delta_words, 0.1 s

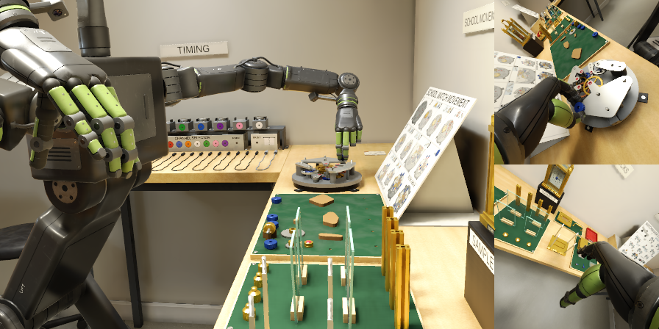R -177 90 472, 0 100 0, 93 0 -36, 96, tips 15 -12 123, 21 106 124, 4 106 125, -13 107 122, -28 104 102. L 270 279 1342, 1 100 -1, 19 1 98, 16, tips 16 -31 125, 24 -63 125, 6 -62 126, -10 -43 56, -22 -42 51. Base. Camera 344, -1 21 98, 100 5 0

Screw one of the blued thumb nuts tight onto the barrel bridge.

R left 1 away 1 tipaway 0 L left 1 up 1 cw 2 close 15t498488496i499505499m500507497r500500500l500500500 B500500500
